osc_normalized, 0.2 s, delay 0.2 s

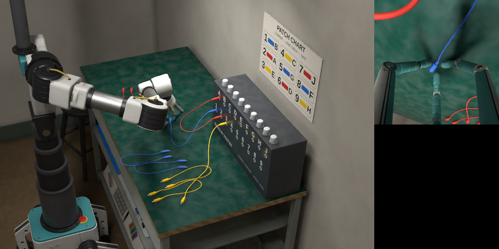R 553 18 14, 21 36 -91, -93 36 -7, 23, tips 0 -18 198, 12 10 197, -17 10 199. Base. Camera -80 -1931 1489, 28 76 -59, 94 -35 0

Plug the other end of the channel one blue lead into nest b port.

[0.000, 0.000, 0.000, 0.000, 0.000, 0.000, 0.68, 0.000, 0.000, 0.000, 0.031, 0.003, 0.013, 0.000, 0.000, 0.000, 0.000, 0.000, 0.000]
